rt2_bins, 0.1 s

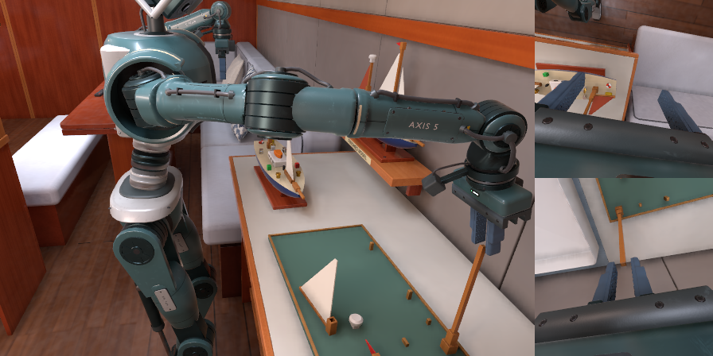R 613 -485 269, 25 3 -97, -13 99 0, 22. L 174 458 360, 1 -1 -100, 0 100 -1, 110. Base. Camera 197 -957 629, 9 89 -44, 100 -9 2

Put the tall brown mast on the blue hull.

0 128 128 119 128 128 128 204 128 128 128 128 128 128 0 128 128 128
